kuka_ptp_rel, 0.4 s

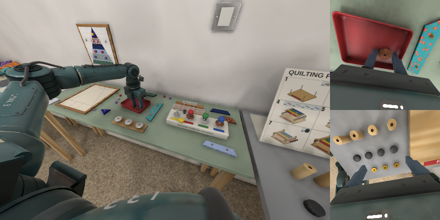R joints 25 115 -22 112 112 -86 11, 314 -475 141, 0 0 -100, 0 -100 0, 110. L joints 99 53 -107 80 97 -81 16, 527 355 17, 0 0 -100, -17 -98 0, 42. Torso joints 248. Base. Head 21 40. Camera 109 30 407, 72 27 -64, 35 -94 0

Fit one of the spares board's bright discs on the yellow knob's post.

L: PTP_REL {A1 1.18, A2 0.11, A3 0.63, A4 0.07, A5 0.37, A6 -1.72, A7 1.78}
